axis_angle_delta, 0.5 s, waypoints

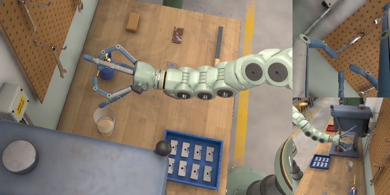R 829 -59 453, 100 2 -9, 2 -100 -4, 40, tips 0 -26 166, 136 -44 168, 15 21 165, -16 21 166, -138 -45 165. Camera 614 438 1372, 3 -44 -90, -98 -19 6

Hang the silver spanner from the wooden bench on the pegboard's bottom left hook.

done
